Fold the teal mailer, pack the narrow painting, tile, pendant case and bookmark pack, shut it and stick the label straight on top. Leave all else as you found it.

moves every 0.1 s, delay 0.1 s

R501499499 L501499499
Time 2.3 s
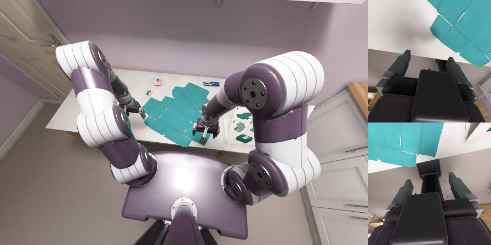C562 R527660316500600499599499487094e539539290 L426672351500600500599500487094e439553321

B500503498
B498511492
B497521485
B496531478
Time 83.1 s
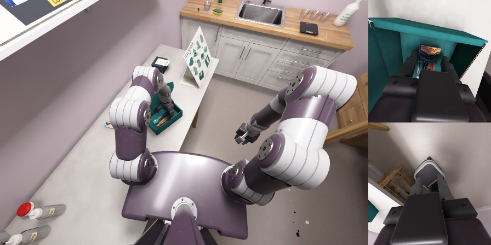C563 R581679317500600499576500435040e573554300 L471699377501600500567499426064e466585339

L474466471
L466480463
L461491460
L460496459499495500500
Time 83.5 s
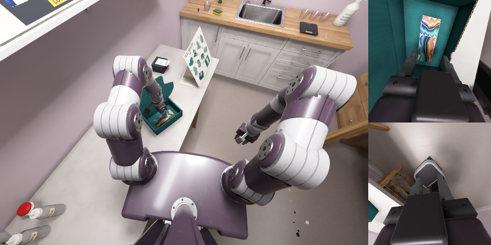C562 R581679317500600500576500435040e573554300 L460686364501600501567500425064e460569331

L460497458499488500500
L460496458499478501500
L460496458499470501500
L460497458499468500500
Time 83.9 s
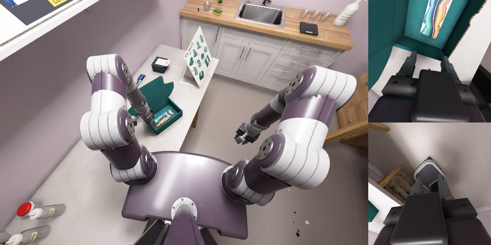C562 R581679317500600500576500435040e573554300 L442685345502600501583499444064e448563323

L460497458499467500500
L460497457499467501500
L459497458499467501500
L455498466499466501500
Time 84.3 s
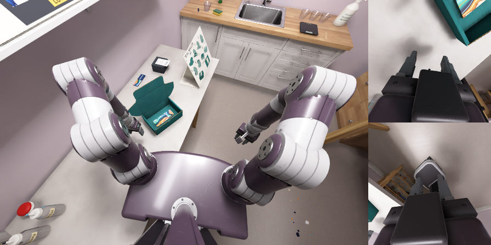C562 R581679317500600500576500435040e573554300 L425684327502600501600498491064e435559313

L452500477499466501500
L451502499499467501500
L453504520499467501500
L457505533499467501500
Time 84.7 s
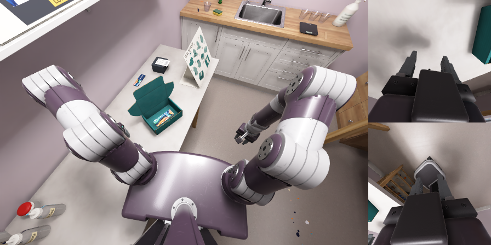C562 R581679317500600500576500435040e573554301 L405684323502600501591498541064e422560307

L461505540500467501500
L462504542500467501500
L462504542500467501500
L462504542501467501500
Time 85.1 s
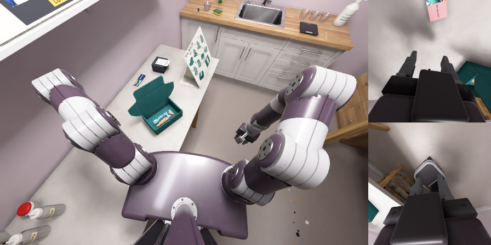C562 R581679317500600500576500435040e573554300 L387686340501600500560499580064e414569313

L465504538501469501500
L479502523501481501500
L493500508
hold
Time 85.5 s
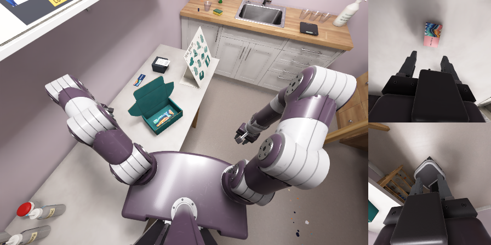C563 R581679317500600500576500435040e574554300 L376688353501600500528500596064e409579320

hold
hold
hold
L491509503500500500518
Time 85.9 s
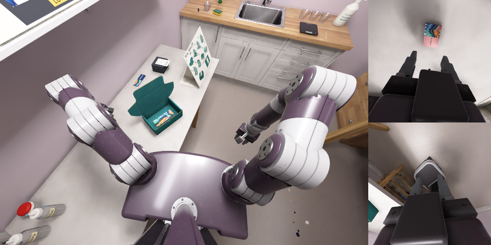C562 R581679317500600500576500435040e573554300 L375688353500600501528499596064e409579320

L483519505
L482524504
L485526503
L492529502
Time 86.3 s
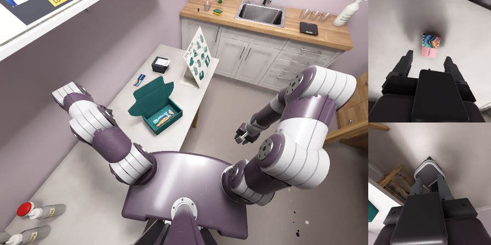C562 R581679317500600500576500435040e573554300 L369697355501600501528499596082e405589321

L497529500
L500522499
L501513499
L501506499
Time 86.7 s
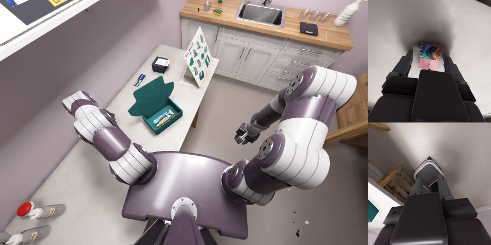C562 R581679317500600500576500435040e573554300 L367708355500600501528499596082e403601322

hold
hold
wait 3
L501498499
hold
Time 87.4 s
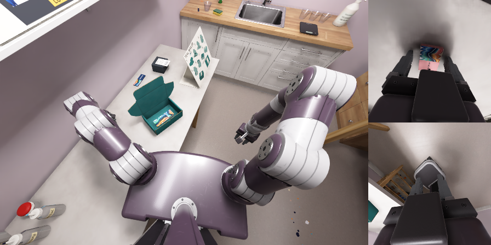C562 R581679317500600500576500435040e573554300 L367710355500600501528499596082e403602323

hold
hold
L500498499500500500460
L500498499500500500460
L501499499500500500461
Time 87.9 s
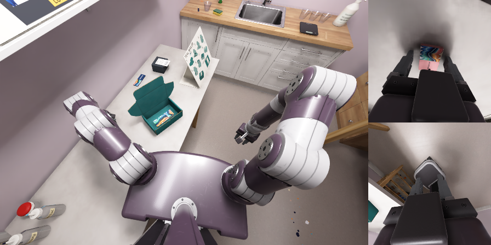C562 R581679317500600500576500435040e573554300 L367709355500600501528499596064e403602323

L501499499
hold
hold
L501486499500500501490
L502462498
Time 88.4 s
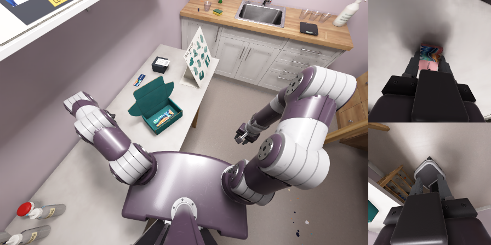C562 R581679317500600500576500435040e573554300 L367709355500600501528499596048e403602323

L509451490500506500500
L522458478500518499500
L531470468499527499500
L536482461499531499500
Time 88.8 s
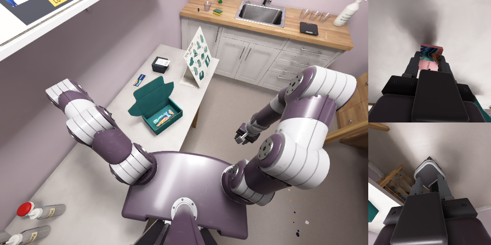C562 R581679317500600499576500435040e573554300 L373691349499600502546499589048e406583319

L539489459499532499500
L540491458499532499500
L540492457498532499500
L540492457499532499500
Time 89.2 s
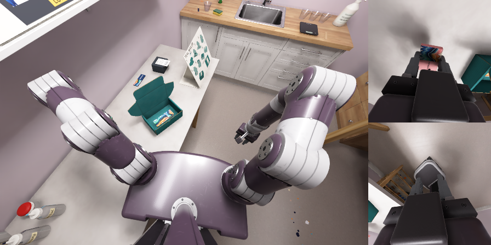C562 R581679317500600499576500435040e573554300 L390686332500600502582499557048e413568311

L543492462499532499500
L547493470499532500500
L550495488499533500500
L549497511499533499500
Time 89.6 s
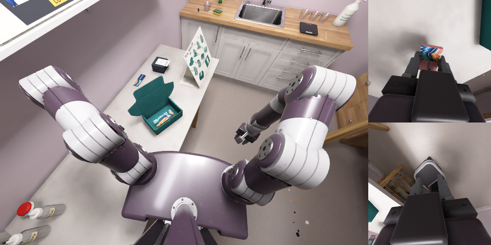C562 R581679317500600500576500435040e573554301 L410683319500600501599500511048e422559305

L547499528499532499500
L543500537500532499500
L541500540501532498500
L541500541501533498500
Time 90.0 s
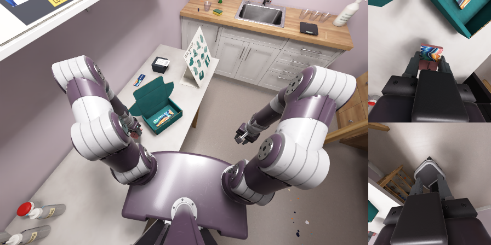C562 R581679317500600500576500435040e573554300 L429683331500600499593500463048e435558314

L541500540501530499500
L541500540500526499500
L540500541500518499500
L540500541501508499500
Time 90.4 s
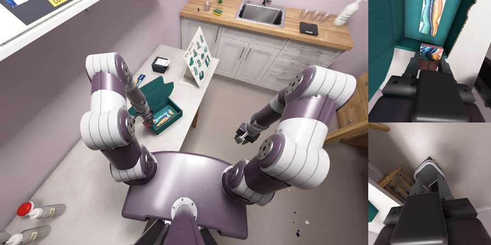C562 R581679317500600500576500435040e573554300 L446684350500600499569499428048e449561323

L531500531
L515500514
L504499503
hold
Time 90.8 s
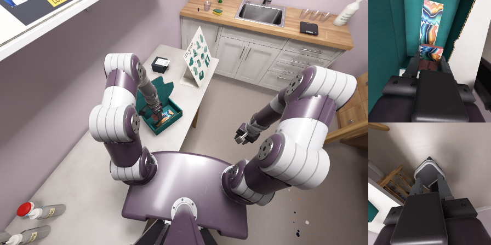C563 R581679317500600500576500436040e573554300 L456684360501600499567499425048e457565328

hold
hold
hold
L499500499
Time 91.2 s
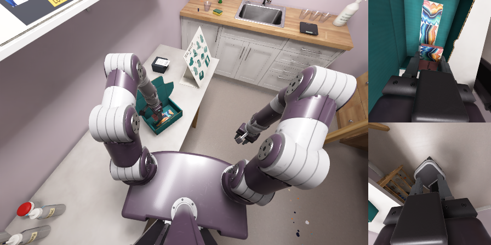C562 R581679317500600500576500435040e573554300 L456684361501600500567499425048e457565328

L499500499
hold
hold
L502510506
L504521512
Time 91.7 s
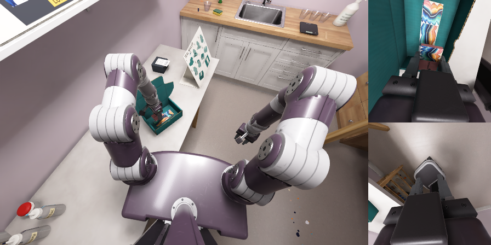C562 R581679317500600500576500435040e573554300 L456684361501600500567499425048e457565329

L503526511
L502528506
L501529502
L500528499
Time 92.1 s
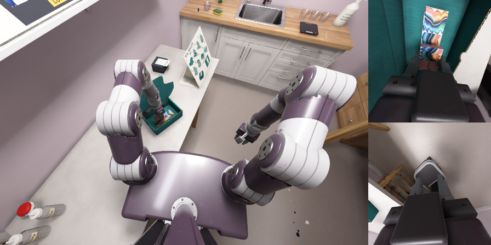C563 R581679317500600500576500435040e573554300 L457695365501600499567499425048e458575335

L499520499
L499511499
L500505499
L500503499
